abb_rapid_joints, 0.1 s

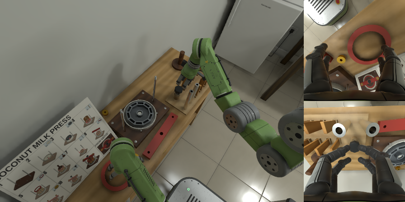R joints 25 -10 78 45 131 137 14, 504 -381 165, 12 0 -99, -1 100 0, 18, tips 19 -17 147, 18 17 147, -18 17 147, -18 -17 147. L joints -12 -7 37 83 118 150 5, 460 115 64, 0 0 -100, 58 81 0, 126, tips 18 74 147, 18 -74 146, -18 -74 147, -18 74 146. Torso joints 694. Base. Camera 293 222 928, 30 -45 -84, -78 -62 5
T_ROB_R: MoveAbsJ [25.0,-9.7,78.4,44.6,131.2,137.1,13.8], vmax, fine, tool0;
T_ROB_R: g_MoveTo 17.6;
T_ROB_R: Set_thumb [18.7,-16.7,146.7];
T_ROB_R: Set_index [18.4,16.9,146.7];
T_ROB_R: Set_middle [-18.4,17.0,146.7];
T_ROB_R: Set_ring [-18.4,-16.8,146.8];
T_ROB_L: MoveAbsJ [-12.4,-7.2,37.4,83.5,118.2,150.1,4.8], vmax, fine, tool0;
T_ROB_L: g_MoveTo 126.1;
T_ROB_L: Set_thumb [18.3,73.8,146.6];
T_ROB_L: Set_index [18.4,-74.3,146.3];
T_ROB_L: Set_middle [-18.4,-74.3,146.7];
T_ROB_L: Set_ring [-18.4,74.1,146.3];
Set_torso [694.0];
Set_base [0.0,0.0,0.0];

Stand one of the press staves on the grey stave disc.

T_ROB_R: MoveAbsJ [25.0,-9.4,78.2,44.5,131.2,137.0,13.9], vmax, fine, tool0;
T_ROB_R: g_MoveTo 18.4;
T_ROB_R: Set_thumb [18.6,-17.2,147.3];
T_ROB_R: Set_index [18.4,17.3,146.8];
T_ROB_R: Set_middle [-18.4,17.4,147.0];
T_ROB_R: Set_ring [-18.4,-17.1,146.9];
T_ROB_L: MoveAbsJ [-12.3,-7.0,37.3,83.3,118.3,150.0,4.8], vmax, fine, tool0;
T_ROB_L: Set_thumb [18.3,74.1,146.7];
T_ROB_L: Set_index [18.4,-74.3,146.2];
T_ROB_L: Set_middle [-18.4,-74.1,146.1];
T_ROB_L: Set_ring [-18.4,74.2,146.2];
